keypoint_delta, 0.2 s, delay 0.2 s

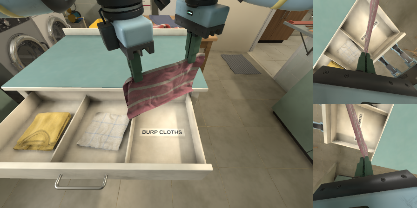R 94 174 329, 3 100 3, -47 -1 88, 2. L -46 175 249, 5 100 4, 47 1 -88, 2. Base. Head 0 48. Camera 1150, 0 74 67, 100 0 0

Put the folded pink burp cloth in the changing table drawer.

R501504504506499511503499498 L524503476502501508500501496
